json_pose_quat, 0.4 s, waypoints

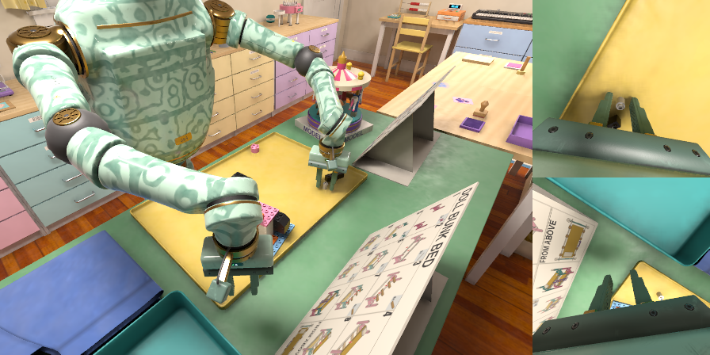R 648 -208 115, -1 1 -100, -71 -71 0, 31. L 538 235 26, -1 0 -100, -92 -38 1, 31. Base. Camera 883 -383 598, -55 56 -62, 72 69 -1
{"right": {"position": [0.648, -0.208, 0.115], "rotation": [0.003, -0.924, 0.383, 0.004], "gripper": 0.031}, "left": {"position": [0.538, 0.235, 0.026], "rotation": [0.002, 0.831, -0.557, -0.002], "gripper": 0.031}, "base": [0.000, 0.000, 0.000]}

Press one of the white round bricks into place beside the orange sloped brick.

{"left": {"position": [0.537, 0.235, 0.025], "rotation": [0.004, 0.831, -0.557, 0.002], "gripper": 0.000}}
